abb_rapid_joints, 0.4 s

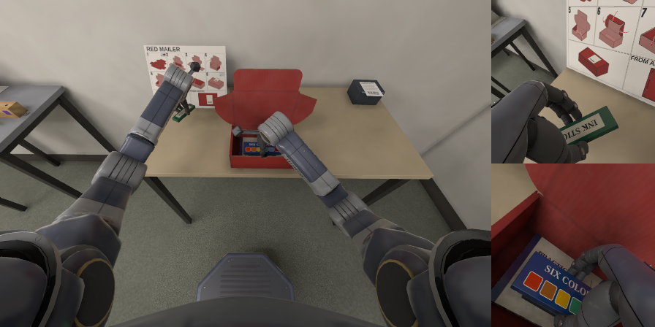R joints 16 42 -53 93 10 -89 42, 547 -64 797, 0 0 -100, 100 -2 0, 52, tips 15 13 125, 24 81 126, 7 81 126, -10 43 56, -22 42 51. L joints 18 65 -48 55 9 -85 82, 707 262 846, 22 -12 -97, -50 -87 -1, 28, tips 15 -25 124, 24 -68 125, 6 -68 125, -10 -43 56, -22 -42 51. Torso joints 469. Base. Head 0 55. Camera 106 1 1319, 57 0 -82, 0 -100 0
T_ROB_R: MoveAbsJ [16.0,42.1,-53.5,93.1,10.0,-89.1,42.2], vmax, fine, tool0;
T_ROB_R: g_MoveTo 52.4;
T_ROB_R: Set_thumb [14.9,13.4,124.7];
T_ROB_R: Set_index [23.6,80.6,125.7];
T_ROB_R: Set_middle [7.1,81.0,125.9];
T_ROB_R: Set_ring [-10.0,43.3,55.7];
T_ROB_R: Set_little [-22.1,42.2,50.7];
T_ROB_L: MoveAbsJ [18.4,65.0,-47.6,55.4,9.1,-85.4,82.2], vmax, fine, tool0;
T_ROB_L: g_MoveTo 28.1;
T_ROB_L: Set_thumb [14.9,-24.9,124.1];
T_ROB_L: Set_index [23.9,-67.9,125.1];
T_ROB_L: Set_middle [5.9,-68.2,125.1];
T_ROB_L: Set_ring [-10.0,-43.1,56.2];
T_ROB_L: Set_little [-21.8,-41.7,51.0];
Set_torso [469.4];
Set_base [0.0,0.0,0.0];
Set_head [-0.1,55.1];

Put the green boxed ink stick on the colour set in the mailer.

T_ROB_R: MoveAbsJ [14.7,48.8,-50.4,96.2,15.3,-97.2,43.2], vmax, fine, tool0;
T_ROB_R: g_MoveTo 66.6;
T_ROB_R: Set_thumb [14.9,4.1,124.7];
T_ROB_R: Set_index [23.6,89.1,125.7];
T_ROB_R: Set_middle [7.1,89.1,125.8];
T_ROB_R: Set_ring [-10.0,41.3,59.7];
T_ROB_R: Set_little [-22.1,40.2,53.7];
T_ROB_L: MoveAbsJ [25.2,55.9,-51.5,83.0,12.0,-94.4,75.0], vmax, fine, tool0;
T_ROB_L: g_MoveTo 13.1;
T_ROB_L: Set_thumb [16.9,-35.9,122.1];
T_ROB_L: Set_index [23.0,-62.8,124.1];
T_ROB_L: Set_middle [6.9,-63.2,123.1];
T_ROB_L: Set_ring [-10.3,-42.5,56.4];
T_ROB_L: Set_little [-21.4,-41.3,51.2];
Set_base [0.0,0.1,0.0];
